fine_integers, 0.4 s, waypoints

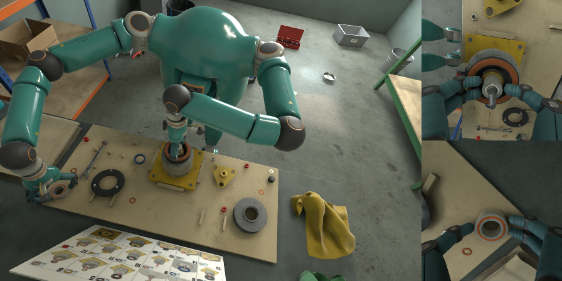R 599 -336 23, 0 0 -100, 72 -69 0, 56, tips 0 -37 136, 12 35 136, -12 36 136. L 389 8 139, 0 0 -100, 99 11 0, 35, tips 0 28 129, 12 -24 130, -12 -24 130. Base. Camera 774 139 766, -59 -4 -81, -23 97 12
59916,-33597,2346,28891,12301,16,5574,0,-3743,13560,1151,3531,13586,-1151,3551,13593,38859,758,13859,-20979,-23357,-5,3492,0,2810,12931,1151,-2391,13004,-1152,-2392,13010,0,0,0

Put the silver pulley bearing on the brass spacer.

59918,-33598,2146,28881,12295,42,3153,0,-3328,13520,1151,3148,13285,-1152,3131,13317,39145,1344,17781,-20971,-23361,-16,6333,0,3966,14034,1151,-4463,14609,-1151,-4461,14614,-26,-14,2
